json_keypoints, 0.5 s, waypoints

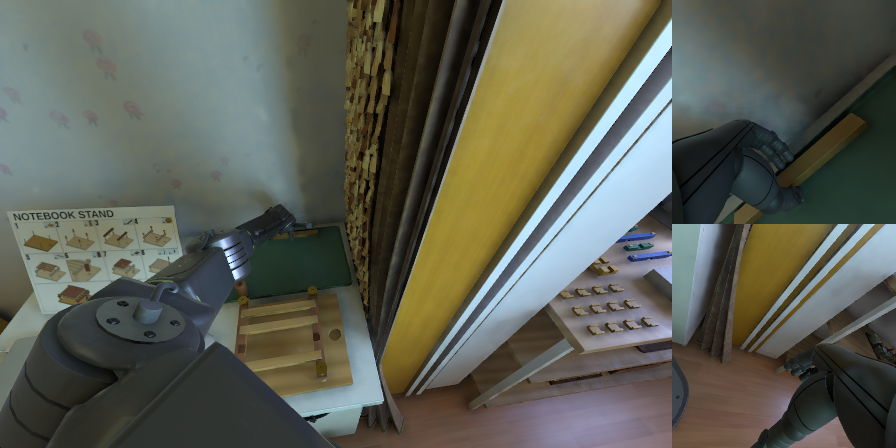R 223 -260 612, -9 -3 -100, 95 29 -10, 81, tips 13 -10 103, 18 89 104, 3 90 105, -11 90 102, -24 88 86. L 563 563 773, 4 4 -100, -73 -69 -5, 28, tips 13 -19 104, 20 -60 106, 5 -59 105, -8 -34 55, -18 -33 50. Base. Head 35 45. Camera 119 48 1474, 58 41 -70, 58 -81 0
{"right": {"points": [234.0, -256.5, 731.4, 175.1, -274.9, 616.9, 270.7, -245.4, 607.0], "thumb": [12.5, -10.4, 103.3], "index": [17.7, 89.0, 104.3], "middle": [3.3, 89.6, 105.3], "ring": [-10.5, 89.9, 102.2], "little": [-23.6, 87.9, 85.7]}, "left": {"points": [558.9, 559.0, 893.0, 545.9, 547.0, 771.9, 580.8, 579.9, 774.4], "thumb": [12.5, -18.9, 104.3], "index": [20.2, -59.7, 105.5], "middle": [5.0, -59.3, 104.9], "ring": [-8.3, -34.0, 55.4], "little": [-18.1, -33.0, 50.0]}, "base": [0.0, 0.0, 0.000], "head": [0.619, 0.779]}

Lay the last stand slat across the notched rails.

{"right": {"points": [233.8, -256.5, 731.3, 174.9, -274.9, 616.8, 270.5, -245.3, 607.0]}, "left": {"points": [553.9, 554.6, 885.6, 540.8, 542.8, 764.5, 575.6, 575.7, 767.0], "thumb": [12.5, -18.3, 104.3], "index": [20.4, -59.3, 105.5], "middle": [5.0, -58.6, 104.9], "ring": [-8.3, -34.2, 55.4], "little": [-17.6, -33.4, 49.3]}, "base": [0.0, 0.2, 0.000], "head": [0.617, 0.779]}
